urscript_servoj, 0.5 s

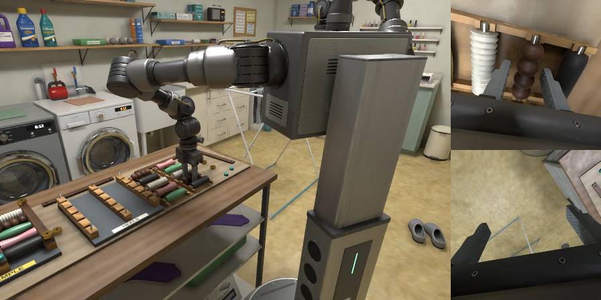R joints 135 33 -90 136 -76 44 -161, 339 -187 453, 0 0 -100, 0 100 0, 110. L joints 82 56 -123 122 -57 -24 -93, 350 363 38, 0 0 -100, -89 -45 0, 44. Torso joints 832. Base. Camera -610 589 582, 85 -34 -40, -36 -93 1
servoj([2.3646, 0.5706, -1.5746, 2.3823, -1.3284, 0.7594, -2.8042]) # right
rq_move(0) # right
servoj([1.4250, 0.9750, -2.1461, 2.1223, -0.9878, -0.4184, -1.6285]) # left
rq_move(153) # left
set_torso([0.832])
set_base([0.000, 0.000, 0.0000])

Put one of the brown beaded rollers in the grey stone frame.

servoj([1.4238, 0.9745, -2.1449, 2.1210, -0.9876, -0.4181, -1.6288]) # left
rq_move(255) # left
set_base([0.000, 0.000, -0.0004])
